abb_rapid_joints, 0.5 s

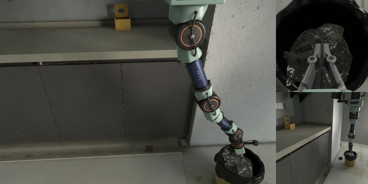R joints 86 18 29 -16 -23 -152, 7 -435 286, -8 -42 -90, -98 18 0, 2. Torso joints 17. Base. Camera -738 213 1269, 84 -3 -54, -4 -100 -1
MoveAbsJ [85.8,17.8,28.7,-16.1,-22.7,-151.8], vmax, fine, tool0;
g_MoveTo 2.5;
Set_torso [16.8];
Set_base [0.0,0.0,0.0];

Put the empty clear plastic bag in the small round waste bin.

MoveAbsJ [90.2,18.7,28.9,-14.4,-22.3,-155.7], vmax, fine, tool0;
g_MoveTo 5.5;
Set_base [0.0,0.1,0.0];
